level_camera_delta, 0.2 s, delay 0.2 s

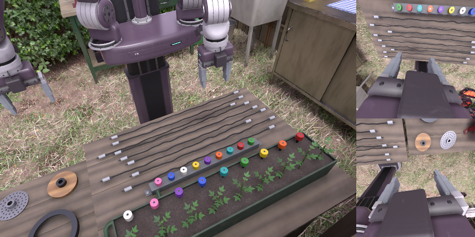R -462 391 486, -8 99 6, -85 -4 -52, 94. L 94 418 596, 4 100 6, -96 6 -29, 71. Base. Camera 706, -5 70 71, 100 6 0

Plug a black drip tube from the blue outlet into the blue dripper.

R556533477514473515456 L553530505513530491479 B500500500
